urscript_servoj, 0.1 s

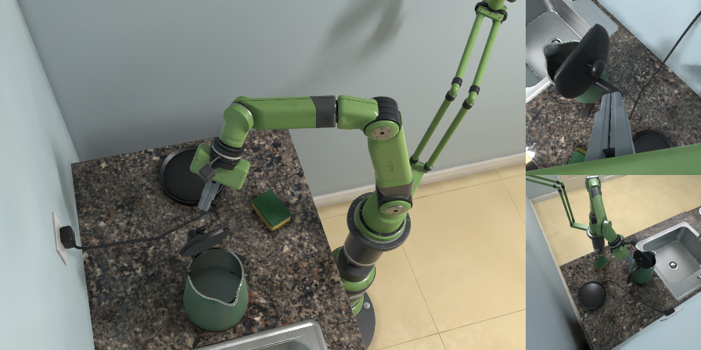R joints -29 15 83 12 76 71, 343 324 279, 3 59 -81, 95 22 20, 0. Camera 33 771 1377, 19 -47 -86, -87 -49 7
servoj([-0.5070, 0.2636, 1.4520, 0.2056, 1.3325, 1.2374])
rq_move(255)

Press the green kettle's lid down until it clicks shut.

servoj([-0.5119, 0.2848, 1.4274, 0.1828, 1.3427, 1.2486])
rq_move(254)
